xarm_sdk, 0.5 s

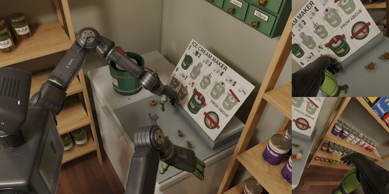R 523 -52 1112, 0 0 -100, 100 0 0, 96, tips 15 -12 123, 21 106 124, 4 106 125, -13 107 122, -28 104 102. L 548 365 977, 0 1 -100, -91 -40 0, 45, tips 15 -17 125, 21 -77 126, 4 -77 125, -13 -78 122, -28 -79 110. Base. Camera 384 -481 1852, 5 72 -69, 100 -7 0
right.set_servo_cartesian([523.2, -52.3, 1112.1, -179.8, 0.1, 90.0])
right.set_gripper_position(850)
right.move_thumb(14.9, -12.0, 123.1)
right.move_index(21.1, 105.6, 124.2)
right.move_middle(3.9, 106.3, 125.3)
right.move_ring(-12.5, 106.7, 121.6)
right.move_little(-28.2, 104.3, 102.2)
left.set_servo_cartesian([548.5, 365.1, 976.8, -179.9, 0.4, -66.2])
left.set_gripper_position(400)
left.move_thumb(15.2, -16.6, 124.6)
left.move_index(21.3, -77.0, 125.5)
left.move_middle(4.1, -76.6, 125.0)
left.move_ring(-12.8, -77.7, 122.1)
left.move_little(-28.0, -79.2, 109.6)
base.move(0.0, 0.0, 0.0)

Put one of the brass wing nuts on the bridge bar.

right.set_servo_cartesian([523.4, -53.2, 1111.9, -179.8, 0.1, 90.0])
left.set_servo_cartesian([602.2, 275.3, 919.7, -179.2, 0.0, -65.8])
left.move_thumb(15.2, -16.7, 124.6)
left.move_index(21.3, -77.5, 125.5)
left.move_middle(4.2, -76.5, 125.7)
left.move_ring(-12.8, -77.8, 122.0)
left.move_little(-27.9, -78.7, 109.6)
base.move(-0.1, -0.1, 0.0)
